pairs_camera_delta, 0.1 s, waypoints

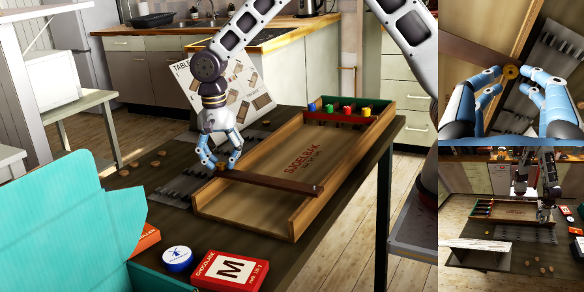R 7 38 1084, 12 92 38, -97 3 23, 31, tips 19 -23 147, 18 23 146, -18 23 147, -18 -23 147. Base. Camera 543, -12 -91 -39

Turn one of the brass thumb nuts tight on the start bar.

position x=-6 y=+1 z=+1 rotation rx=-2.2 ry=-17.4 rz=-7.7 grip=-1 thumb thumb_x=+0 thumb_y=+0 thumb_z=+0 index index_x=+0 index_y=+0 index_z=+0 middle middle_x=+0 middle_y=+0 middle_z=+0 ring ring_x=+0 ring_y=+0 ring_z=+0 | base forward=+0 left=+0 turn_left=+0.0
